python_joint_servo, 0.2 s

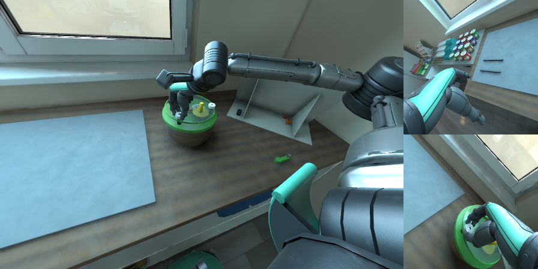R joints 132 74 -115 127 67 -64 59, 503 -234 157, 3 2 -100, 100 3 3, 17, tips 13 30 124, 24 62 125, 6 63 125, -10 42 56, -22 42 51. L joints 12 54 38 135 49 -115 37, 388 428 212, 0 0 -100, -86 -51 0, 96, tips 15 12 123, 21 -106 124, 4 -106 125, -13 -107 122, -28 -104 102. Torso joints 182. Base. Head -35 35. Camera 159 -51 450, 54 -47 -70, -56 -82 11
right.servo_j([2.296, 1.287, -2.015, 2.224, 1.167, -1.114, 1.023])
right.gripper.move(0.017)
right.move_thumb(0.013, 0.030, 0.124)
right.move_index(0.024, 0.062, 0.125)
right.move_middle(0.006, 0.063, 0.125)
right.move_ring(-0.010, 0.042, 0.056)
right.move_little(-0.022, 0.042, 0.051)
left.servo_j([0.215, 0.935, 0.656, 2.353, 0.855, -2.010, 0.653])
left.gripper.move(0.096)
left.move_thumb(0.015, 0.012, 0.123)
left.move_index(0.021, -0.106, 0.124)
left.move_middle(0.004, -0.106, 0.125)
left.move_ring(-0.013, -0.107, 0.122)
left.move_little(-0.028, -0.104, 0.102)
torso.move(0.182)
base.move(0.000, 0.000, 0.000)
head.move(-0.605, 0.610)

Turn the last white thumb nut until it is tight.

right.servo_j([2.289, 1.096, -2.009, 2.209, 1.084, -1.435, 1.595])
right.gripper.move(0.002)
right.move_thumb(0.017, 0.049, 0.118)
right.move_index(0.022, 0.052, 0.122)
right.move_middle(0.006, 0.056, 0.122)
right.move_ring(-0.011, 0.042, 0.056)
right.move_little(-0.021, 0.041, 0.052)
left.servo_j([0.221, 0.939, 0.657, 2.351, 0.860, -2.012, 0.654])
torso.move(0.181)
